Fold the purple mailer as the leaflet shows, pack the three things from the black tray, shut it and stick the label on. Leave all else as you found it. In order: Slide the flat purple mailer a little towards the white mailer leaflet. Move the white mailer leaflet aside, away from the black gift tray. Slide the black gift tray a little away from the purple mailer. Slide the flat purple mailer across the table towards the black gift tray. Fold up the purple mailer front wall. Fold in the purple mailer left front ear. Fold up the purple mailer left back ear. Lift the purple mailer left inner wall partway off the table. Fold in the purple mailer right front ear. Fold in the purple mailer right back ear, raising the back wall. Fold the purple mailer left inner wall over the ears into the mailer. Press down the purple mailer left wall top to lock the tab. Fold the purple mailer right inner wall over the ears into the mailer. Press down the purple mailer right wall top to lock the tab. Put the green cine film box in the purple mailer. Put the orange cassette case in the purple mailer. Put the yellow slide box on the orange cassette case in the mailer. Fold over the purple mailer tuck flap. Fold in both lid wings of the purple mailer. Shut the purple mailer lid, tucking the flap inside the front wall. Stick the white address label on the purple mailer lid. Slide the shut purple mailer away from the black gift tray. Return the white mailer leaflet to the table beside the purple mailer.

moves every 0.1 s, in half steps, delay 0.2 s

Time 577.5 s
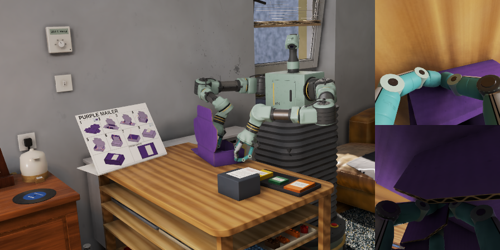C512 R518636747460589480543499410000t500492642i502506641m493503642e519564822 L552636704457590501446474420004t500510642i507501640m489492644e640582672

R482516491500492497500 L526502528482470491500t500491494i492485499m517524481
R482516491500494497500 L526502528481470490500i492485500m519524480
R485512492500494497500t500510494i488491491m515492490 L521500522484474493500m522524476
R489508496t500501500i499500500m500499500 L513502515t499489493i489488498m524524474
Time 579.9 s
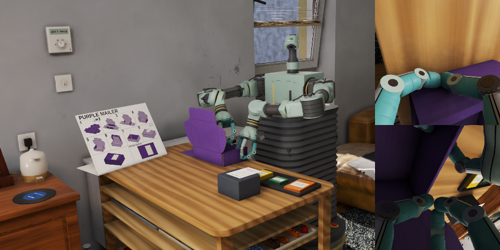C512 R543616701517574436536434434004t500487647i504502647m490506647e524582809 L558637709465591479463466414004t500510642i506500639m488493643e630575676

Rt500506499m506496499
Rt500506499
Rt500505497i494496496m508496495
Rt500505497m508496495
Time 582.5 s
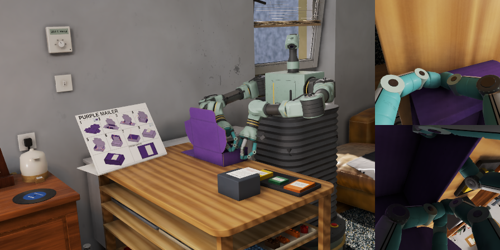C512 R543624700521570432535429439000t500502640i504509647m494508647e525590811 L558637709466591478463465414004t500510642i506501639m488493644e630575676

Rt500513487i471475466
Rm530476466
R495536512t500512488i472476467m529476467
R493544516t500512488i473476468m528476468
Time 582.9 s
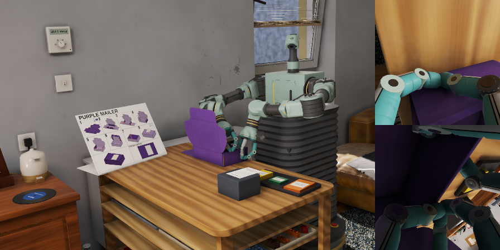C512 R543624700521570432535429439000t500502639i504508645m494507646e525590810 L558637709466591478463466414004t500510642i506501639m488493644e630575676

R491548518t500511488i474476468
R491548518t500511489i474476469m527476469
Rt500510490
Rt500505495i479478478m523478477
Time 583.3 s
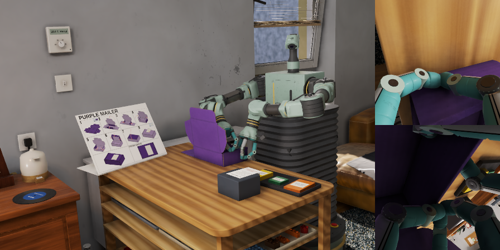C512 R543625700521569431536429439000t500502636i504509643m494508644e525591811 L558637710466591478463465414004t500510642i506501639m488493644e630575676

Rt500508494i475474471m528475469
Ri474473471m531475469
Rt500507498i473472470m532475468
Rt500508499i472472471m533475469
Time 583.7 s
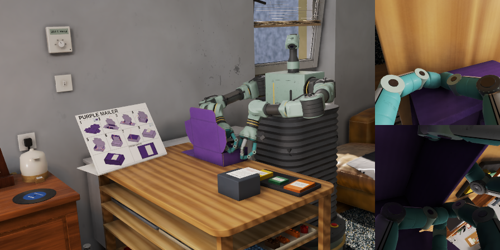C512 R543626700521570431535429439003t500505631i502511643m492508645e525591811 L558637710466591478463466414004t500510642i506501639m488492644e630575676

R495532512t500477513i508492501m497495500 Lt500484489i482507485m529517476
R496516508t500488508i492482491m513486489 L501498502t500491494i489503492m521513485
R501500504t500497502i480475478m525479476 L501496502t500504501i504494502m505503497
R503484500t500502501i475474474m529477472 L501494502t500514504i515488507m492496502
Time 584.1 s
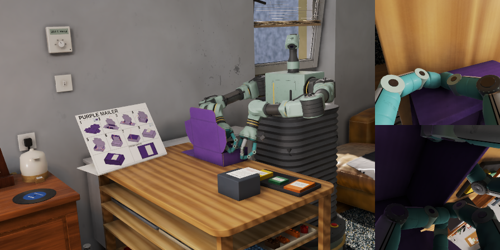C512 R543626701521569431536429439006t500506633i504513645m492510646e525591811 L558637710466591478463465414004t500510642i506501639m488492644e630575676

R504466502t500504499i474477473m530478471 L501490502t500516505i517486508m490495503
R495442519t500499503i482482483m522485481 L501490502t500514504i515488506m490495502
R484424547500498500500t500485509i502493497m504500496 L501490502i508495502m492496502
R469422578498490504500t500475512i517502503m490509501 L503486503t500508500i508496500m492495500
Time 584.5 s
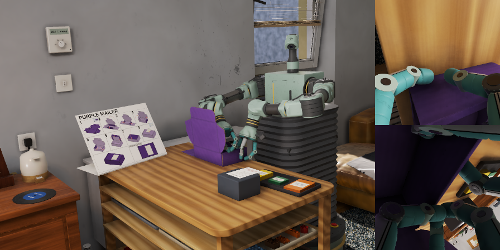C512 R543623701521571433534430437000t500503634i500510643m491502645e524588810 L558636710466591478463466414030t500524646i519489646m480489646e630574676

R458434603498478507500t500476512i518504504m489510502 L501482502i505497500
R449450617498468510500i515504504m491509503 L501478502
R444464624496460511500 L501476502t500503500i503498500m497499500
R441476627496458511500i503500500 L504466505t500505500i505497500m495498500
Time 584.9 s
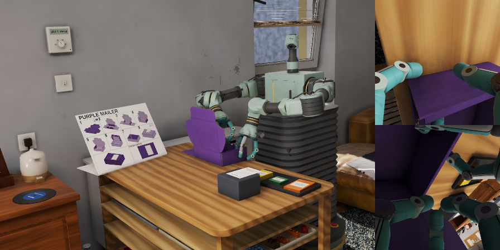C512 R538611713524571434540431440023t500480646i515511646m483509646e519581823 L558633709466591478463465414049t500533647i528484647m472484646e630572676

R440486628497456513500 L505452506m496498500
R437494628496456514500 L509430508
R437498628496456514500 L512420508
R433506626496454514500 L511436507
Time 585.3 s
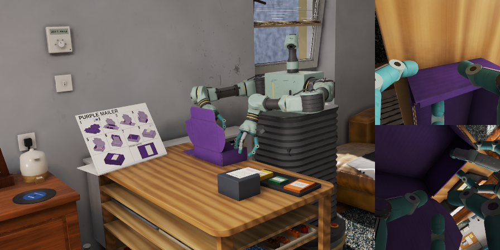C512 R530607731532572439555433450030t500477647i520511647m481512647e517579836 L559628710466591478463465414057t500537647i532482647m468482647e630569675

R430514623496454514500
R425530617496454514500
R424546609496456514500
R427566600496456514500
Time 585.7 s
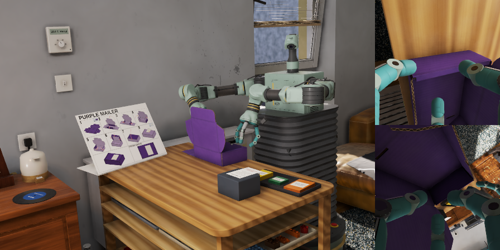C512 R518608754542574447572437470030t500477647i520511646m481512647e516576852 L560617711466591478463465414060t500538647i533481647m467481647e631562675

R435582588497458513500
R451602564499468511500
R471610537499480508500
R488588517
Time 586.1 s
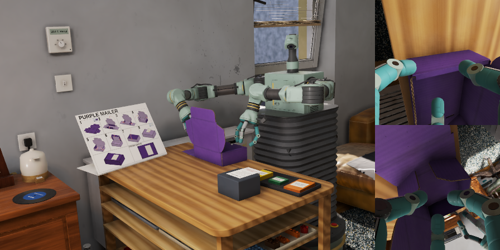C512 R506618770549575456581442490030t500477647i520511646m481512647e516577854 L560617711466591478463465414060t500538647i533481647m467481647e631562675

hold
L503500500
L503500500
hold
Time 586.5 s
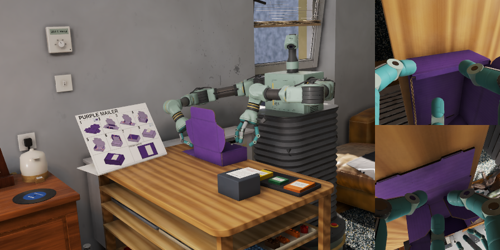C512 R503631773550577459583444495030t500477647i520511646m481512647e517582854 L560617711466591478463465414060t500538647i533481647m467481647e631562675

hold
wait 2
R505500496 L503502497
hold
hold
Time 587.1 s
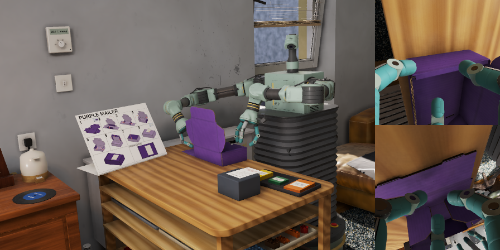C512 R503631773549577459583444495030t500477647i520511646m481512647e517582854 L560617711466591478463465414060t500538647i533481647m467481647e631562675

hold
hold
R509512511500504500500 L482496512506486498500
R514524520500506500500 L461492525512470495500
R514534520500506500500 L443488537516458492500
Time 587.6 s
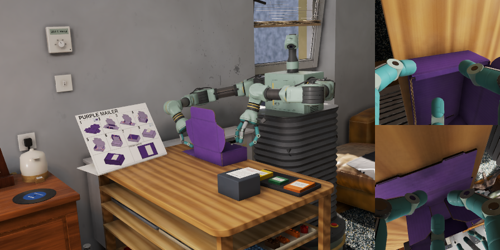C512 R503631773549577459583444495030t500477647i520511646m481512647e517582854 L560617711466591478463466414060t500538647i533481647m467481647e630562676

R509534514 L438488541518454490500
R505524506500502500500 L439490543518452490500
L442492543518452490500
Rt500495502 L443494547518452490500
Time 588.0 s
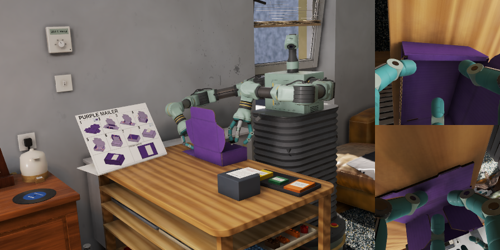C512 R505635775548577457583444493028t500480646i520511646m481512647e518585858 L551615716475595480482475405060t500538647i533481647m467481646e618561683

Rt500493502 L444496552518452490500
Rt500492503 L445498553519452492500
Rt500491503 L448500556519452492500
Rt500490504 L451500556518452493500
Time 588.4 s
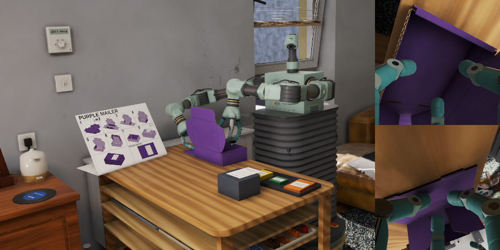C512 R504636775547577457583444492027t500482644i520511646m481512647e518585858 L542614724486598484507485401060t500538647i533481647m467481646e606562693

Rt500489504 L452502558518454490500
Rt500489504 L452504558518454490500
Rt500488504 L450504562518454490500
R504512502t500487504 L444504567515460493500
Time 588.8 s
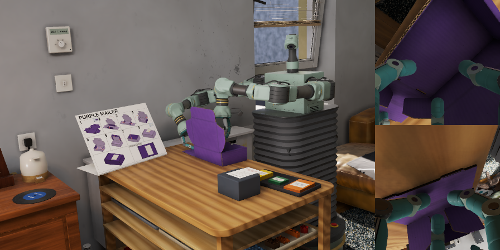C512 R505636775548577457583444493027t500481645i520511646m481512647e518585858 L534614733494599492533494406060t500538647i533481647m467481646e596563704

L438504575512468495500
Rt500486505 L427510584506480498500
Rt500485505 L422526588
L435558575501496502500
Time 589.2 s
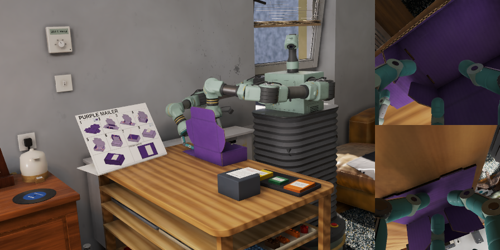C512 R505636775548577457583444493027t500480645i520511646m481512647e518585858 L524615745500600499552499415060t500538647i533481647m467481647e587564720

Rt500484505 L456588550
Rt500484505 L486598511503500503500
Rt500483505 L511588478504500505500
L534562451507500505500
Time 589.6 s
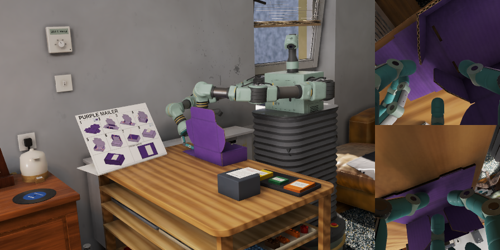C512 R505635775548576457583444493028t500480645i520511646m481512647e518585858 L514624756501600500555500416060t500538647i533481647m467481646e582570737

Rt500482505 L546542433508500506500
L546532436508500506500
Rt500481505 L539534447507500505500e537538425
L526542468e522536461
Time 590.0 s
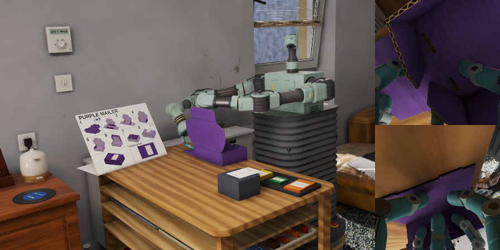C512 R505635775548577457583444492028t500479645i520511646m481512647e518585858 L518634749498600504555504417060t500538647i533480647m467481646e587578721

R501512502t500478505i502502500m497501500 L514546483e514538486
R501502502t500478505 L505536493i500501499e504524502
R500492503504500499500t500481505i499500500m500499500 Li500502499e501518504
R492486506513498503500i499499500 Lt500504502
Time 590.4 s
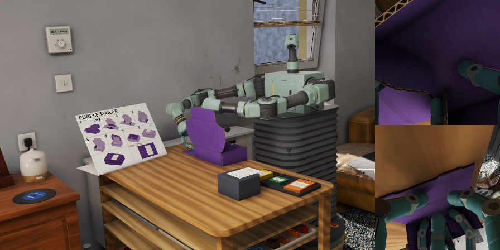C512 R505635775548577457583444493030t500478646i520511646m480512647e518585858 L522637744496600506555507417059t500536646i533480647m467480646e590582716

R488486510525496508500t500487503m501499500 L502532499t500505503m500502500
R483490517541492512500t500492502 Lt500506503
R481494521554490515500t500497501 Lt500507504
R483496520551490515500t500502500
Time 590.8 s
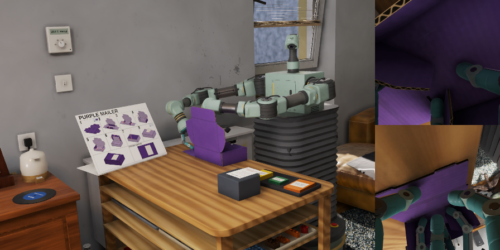C512 R505633776547579461583446491037t500466649i520512646m480511647e517582856 L522638744497600504555505417058t500534644i533481646m467480646e590582717

R486496514539492512500t500511497 Lt500508505i501501501
R492498509524496506500t500513497 Lt500509504
Rt500510497 Lt500510504
Lt500511504
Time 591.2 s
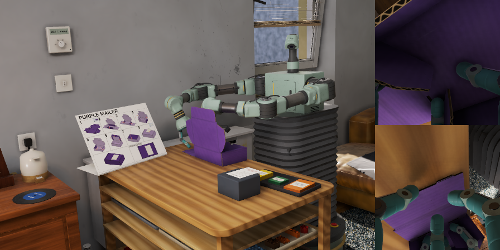C512 R501632781542590488588457481035t500470649i520512646m480511647e516573845 L522638744497600503555504417057t500534645i533481646m467481646e589581717

hold
Lt500511504
Lt500512504
Li500499500
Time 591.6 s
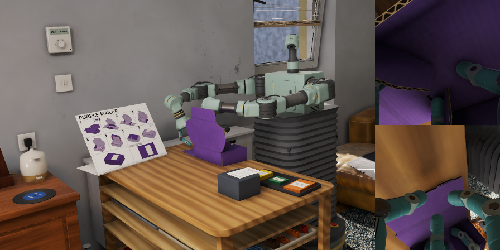C512 R501632781541591491588458480031t500477647i520512646m480511647e516572845 L522638744497600503555504417058t500535646i533482647m468481646e589581718

Lt500513504
R500504497 Lm499501501
Lt500514504
Lt500514503
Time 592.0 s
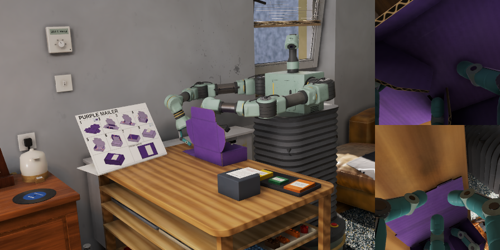C512 R501632781541591491588458480031t500477647i520512646m480511647e516572844 L522638744498600503555504417058t500536646i532481647m468481647e589581718

R500504497 Lt500515503i501501500
Lm499500500
hold
Lm499500500
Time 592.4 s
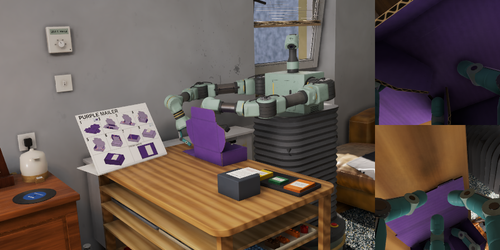C512 R501632781541591491588458480031t500477647i520512646m480511647e516572844 L522638744498600503555504417059t500536646i533481647m467482647e589581718

Lm499500499
R503510497
R506526495
R508532491 Li501501499
R510526487 Lt500514502
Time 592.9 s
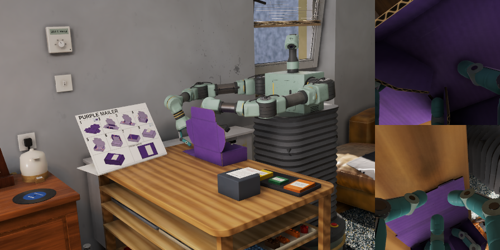C512 R501632781541591491588458480031t500477647i520512646m480511647e516572844 L522638744497600503555504417059t500536646i533481647m467481647e589581718

R512514483
R513508481
R510504484499502498500 Li502500500
R507502489498506491500
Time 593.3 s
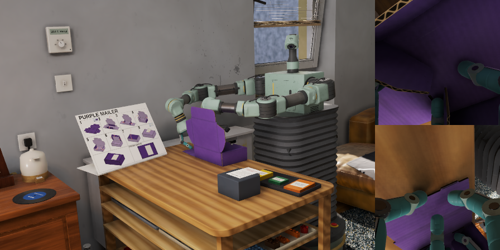C512 R503636779541591491588458480030t500477646i520512646m480511647e516575843 L522638744497600503555504417059t500537645i533481646m467481646e589581718

R504498489496514483500 Lt500503502i497502500m504502499
R500492490491522471500 Lt500495500i491505498m510505498
R498484488486528465500t500502500 Lt500489499i485509496m515509496
R497478490482532460500 Lt500490499i486508496m514509496
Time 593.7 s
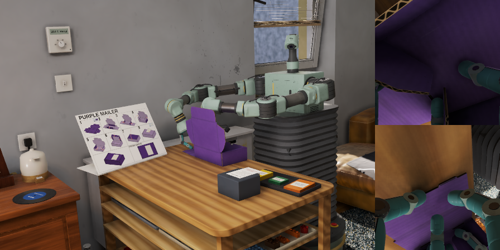C512 R503635778547587487584451475032t500474647i520512646m480511647e516576842 L522638744497600503555504417055t500536645i530482646m470482646e589581717

R498472488481534458500t500506499 Lt500495501i495503499m504503499
R500468487480534460500t500508498 Lt500499501i503498501m496499501
R503466485479530465500t500510497 Lt500501502i507496503m492496503
R506464485484522474500t500511497 Lt500502502i508496502m492496502
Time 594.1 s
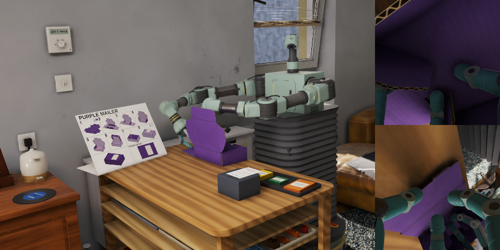C512 R502632777558576472568435466035t500471649i520512646m480511647e516579843 L522638743498600503555504417035t500532644i519488643m481488643e590582717

R512458480488516482500t500512496 Lt500503503i507497502m493497502
R518450472490512485500 Li506498501m495498501
R526442463489512486500t500506498 Lt500503503i505498501m495498501
R531440456489512486500t500503500 Lt500504503i505498501
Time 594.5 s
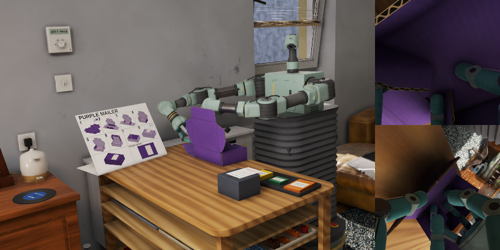C512 R502624775563565457553424463028t500481645i520512646m480511647e516581847 L522638743497600503555504417047t500533644i526484645m474484645e590582717

R534442451489512486500t500500501 Lm496498501
R538444445491512486500t500498501 Lm496498501
R541450440490512488500t500497501 Li504499501
R544458435490512488500t500497501
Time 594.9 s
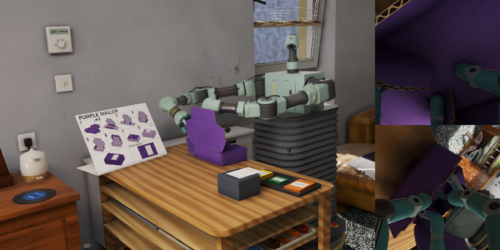C512 R506615768565558451546419465027t500483645i520512646m480511647e516580849 L522638743497600503555504417049t500533644i528483645m472483646e590582717

R538470442491510489500t500497501
R526484463t500497501
R513494481496504495500t500496501
Lm497499501
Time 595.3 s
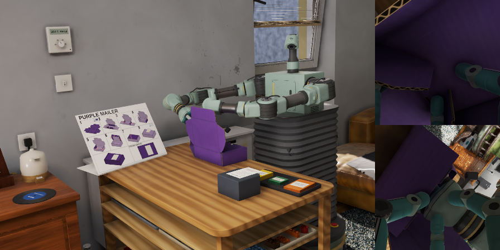C512 R513608759565552444539414466029t500480646i520512646m480511647e516582848 L522638743497600503555504417050t500533644i528483645m471483646e590582717

Rt500497501
hold
R497506503501498502500t500498501
R482512525505496506500
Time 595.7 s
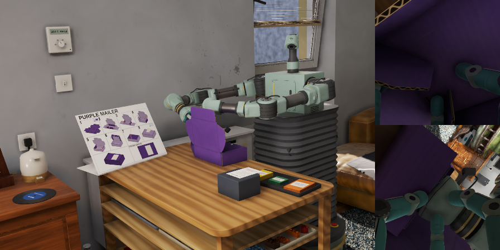C512 R514607757565550443538413467030t500477646i520512646m480511647e517583848 L522638744497600503555504417051t500533644i529483645m471483646e589582717

R462520552510490512500t500498501
R448536575514486517500 Li503499501
R444548583515482518500 L501526502t500504503
R447546583515480518500 L499508506t500505503i504498501m496498501
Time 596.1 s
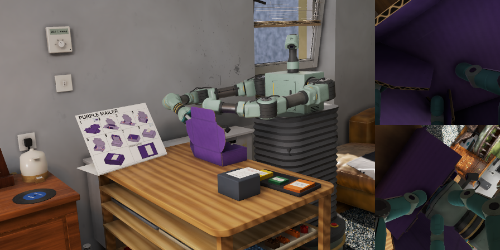C512 R510609762564555446542416465031t500476647i520512646m480511647e516581848 L522638744497600503555504417051t500533644i529483646m471483646e589582717

R453534575511478522500t500501500 L495488512t500506503i505498501m495498501
R469526560493476529500t500502499 L485468526t500506502i505498500m495498500
R486524546474476537500 L480446535t500505501i504498500
R501526536459474544500 L484412531t500502500m498499500
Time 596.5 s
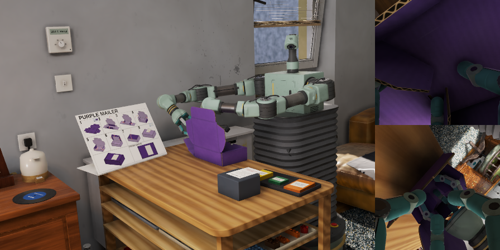C512 R500616777562566458557425466031t500476647i520512646m480511647e516576850 L521637745497600505555505417060t500538647i533481646m467481647e589580718

R506528532450474546500 L496392514t500496500i497502500m504502500
R506528526449474548500 L524406472500500500500t500488500i490506500m510506500
R504530523447476546500 L551440429499500498500
R504530520449476545500 L574476398495500497500t500493498i491505497m509506497
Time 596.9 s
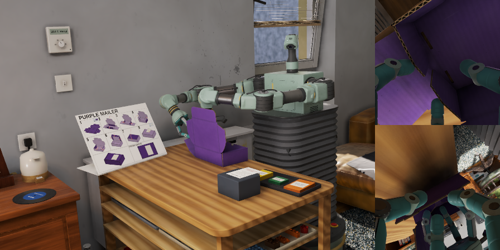C512 R500620782554569451575435490030t500477647i520512646m480511647e517579860 L518624749496600506555507417060t500538647i533481646m467481647e587573721

R504534520452476542500 L582500388495500497500t500498500i498501500m502501500
R504552515466482531500 L578532399493500495500t500494498i493504498m507504498
R505568509 L568562415t500484494i482511492m518510492
R506560501492498506500 L552588441496500495500t500498500i497502500m503502500
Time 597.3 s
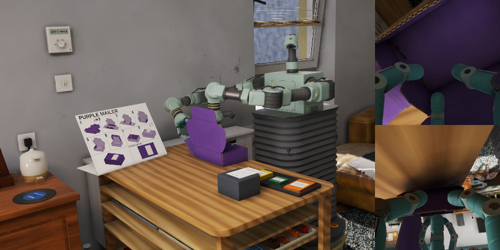C512 R500626785544565438589459519030t500477647i520512646m480511647e522586874 L530620731498600503555504417038t500527646i524486645m477487645e597569703

L536596459496500495500t500506503i506497503m494496503e528562474
L523586478
L512572490
L506554498
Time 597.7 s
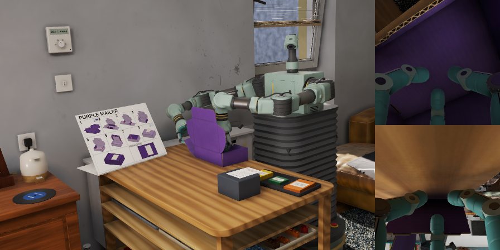C512 R500634785542564436590462521030t500477647i520512646m480511647e523589875 L537634723500600501555500416035t500527646i522488646m479488646e603578697

L503540500
L503530500
Lm499499501
Li501499501m498499501
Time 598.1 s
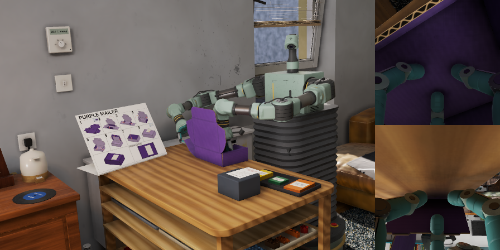C512 R500633785542564436590462521030t500477647i520512646m480511647e523589875 L538638722500600500555500417039t500528646i524487646m477486646e603581697

hold
hold
hold
R516496479t500498500i502501500m499501500 L503532500i501498502m497499502
R531488459500502500500t500496500i503502500m497502500 L503534500
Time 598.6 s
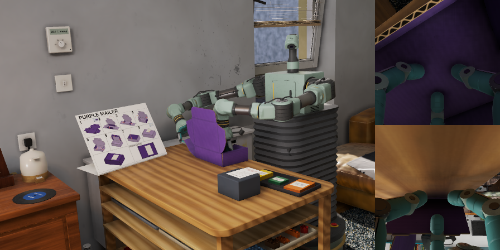C512 R500633785542564436590462521030t500477647i520512646m480511647e523590874 L538638722500600500555500417039t500528646i524487646m477486646e603581697

R537476451
R530468457t500497500i503502500m497502500 Lt500500501
R522464467t500497500i503502500m496502500 Lm496498502
R520464471t500496500i503502500m495504500 Li502497502
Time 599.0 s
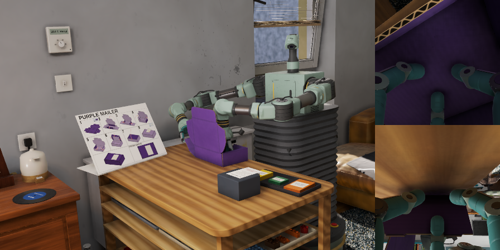C512 R505630779542564436590462520037t500473647i523513646m478512647e522589873 L538638723500600500555500417039t500528646i524487646m477487646e603581697

R520468471t500495500i505503500m491505500
R521474469i503502500m492505500
R520480468t500495500i505503500m490506500 Li502496503m495497503
R522484467m492505500
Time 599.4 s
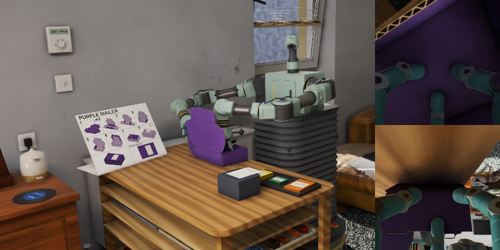C512 R507625775542564436590462520047t500468647i527516647m473515646e521588872 L538638723500600500555500417039t500528646i524487646m477487646e603581697

R522486467t500495500i505503500m492505500 Lt500500502
R525488464t500496500i504502500m493505500
R526490460499500498500t500495500i505502500m492505500 L504536499500500500500
R528494456t500495500i504502500m493504500 Lt500500501i503495502m494497502
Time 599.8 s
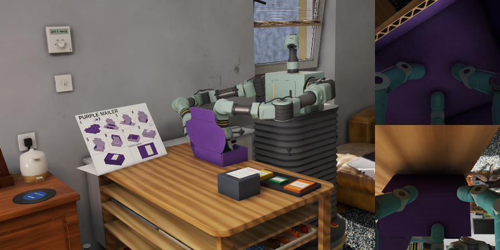C512 R511622769542564436590462520062t500462647i532519647m464521646e520587868 L538638722500600500555500417038t500528647i524487647m477487647e603581697

R530500452496500498500t500495500i505503500m492504500
R532506450t500495500i504503500m493504500
R532512450t500495500i504503500m493504500 Lm493497502
R530516455499502506500t500495500i504503500m494503500e494500471
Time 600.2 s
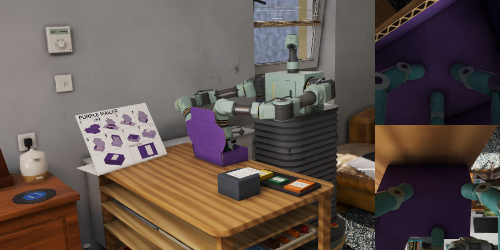C512 R516621762542563435590462521074t500457647i537521647m458524646e520589864 L538638722500600499555500417038t500527647i524486646m477486646e603581697

R526520460508506516500t500497500i503502500 Li504495502m493497502
R524522467517508530500t500499500i501500500m499500501 Lt500501500
R525524471530508540500m502499501 Lm492497502
R526526475540508548500t500503500i498498500 Lt500502501
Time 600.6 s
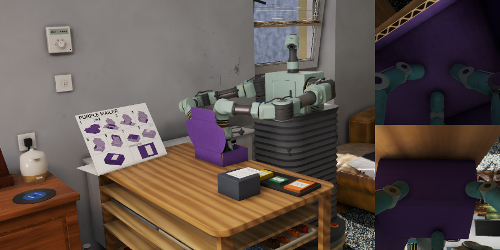C512 R520623756538566435592465519084t500452647i541524647m452528646e519589861 L538638722500600499555499417038t500527647i524486646m477486646e603581697

R525526480545510551500t500501500i499499500m501500500 L503536500i504495503
R521524485544510550500t500508499i490495499m510495500 Lm492496503
R518520490540510545500t500518496i478487494m524488496
R513518494533508537500t500522495i474485492m529485494 Li504494503m491496503
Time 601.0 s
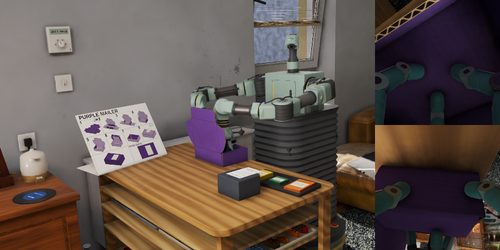C512 R523628753513587452599490508078t500455646i538522646m454525646e516578851 L538638722500600500555500417039t500528646i524486646m477486646e603581697

R513516497530506533500t500524493i471484488m532483490
R510516497524504529500t500509498i484494495m515492496 Li505494503
R512518495522504523500t500487505i512511505m494505504
R512518495518502519500t500485506i516514508 Li505494504
